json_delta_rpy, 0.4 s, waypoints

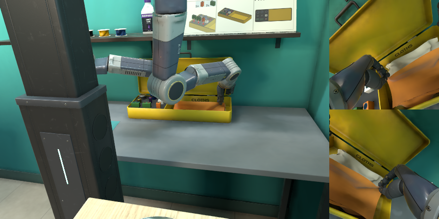R 503 -323 71, 18 7 -98, 98 3 18, 0, tips 14 34 125, 24 45 124, 8 47 125, -10 43 56, -22 41 51. L 494 -117 70, 18 -6 -98, -98 -3 -18, 0, tips 11 -41 122, 24 -46 124, 6 -52 123, -10 -43 56, -22 -42 51. Base. Camera -551 -370 480, 88 27 -39, 26 -96 -6

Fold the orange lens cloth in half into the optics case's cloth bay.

{"right": {"position": {"x": 21.4, "y": 0.8, "z": -16.1}, "rotation": {"roll": 0.1, "pitch": -0.7, "yaw": 0.0}, "thumb": {"thumb_x": 3.0, "thumb_y": 20.0, "thumb_z": -7.0}, "index": {"index_x": -2.5, "index_y": -5.5, "index_z": -2.5}, "middle": {"middle_x": -2.3, "middle_y": -8.5, "middle_z": -4.5}, "ring": {"ring_x": -0.2, "ring_y": 0.0, "ring_z": -0.1}, "little": {"little_x": 0.7, "little_y": -1.0, "little_z": 0.8}}, "left": {"position": {"x": 20.9, "y": 0.3, "z": -15.9}, "rotation": {"roll": 0.2, "pitch": -0.7, "yaw": 0.0}, "thumb": {"thumb_x": 5.1, "thumb_y": -11.1, "thumb_z": -3.6}, "index": {"index_x": -3.5, "index_y": 7.5, "index_z": -3.1}, "middle": {"middle_x": -0.1, "middle_y": 0.4, "middle_z": -0.8}, "ring": {"ring_x": -0.2, "ring_y": -0.3, "ring_z": -0.2}, "little": {"little_x": 0.4, "little_y": 0.0, "little_z": 0.0}}, "base": {"forward": 0.1, "left": 0.1, "turn_left": 0.0}}
